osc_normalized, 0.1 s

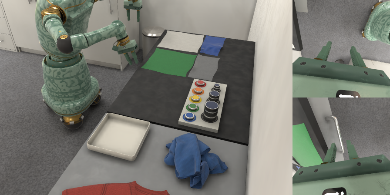R 673 -247 763, 40 -1 -92, -92 -1 -40, 31. L 547 92 875, 0 1 -100, -100 1 0, 56. Base. Camera 1190 -1509 1553, -26 75 -61, 95 33 0

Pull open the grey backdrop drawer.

[0.016, 0.000, -0.042, 0.000, 0.000, 0.000, 0.49, 0.000, 0.000, 0.000, 0.000, 0.000, 0.000, -0.01, 0.000, 0.000, 0.000]
